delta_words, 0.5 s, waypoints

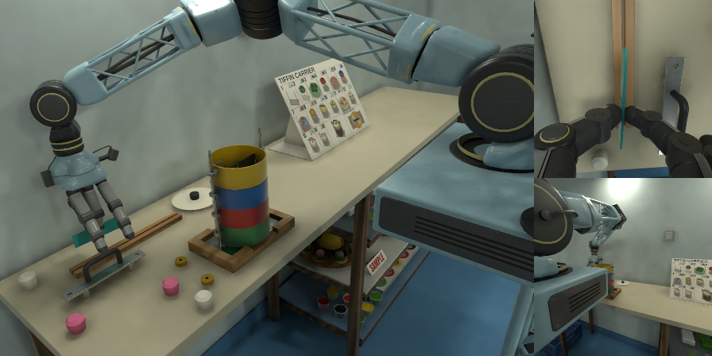R -412 497 792, 5 100 -4, 73 -6 -68, 0, tips 0 -13 176, 30 108 169, 0 10 178, -30 106 170. Base. Camera 592, -2 45 89, 100 4 0

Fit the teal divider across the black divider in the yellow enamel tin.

R right 51 up 90 away 46 cw 20 open 1t500503498i500497501m500494498r500500500 B500500501
